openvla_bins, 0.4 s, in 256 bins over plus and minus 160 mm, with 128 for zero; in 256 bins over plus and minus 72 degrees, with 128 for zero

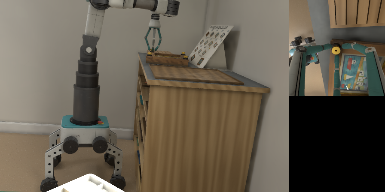R 58 -332 2025, -8 97 23, 87 18 -47, 33, tips 0 -23 200, 20 12 200, -20 12 200. Base. Camera 1016, 8 -97 -23

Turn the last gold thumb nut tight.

128 127 129 136 41 107 48 128 128 128 128 128 128 128 128 128 128 128 128
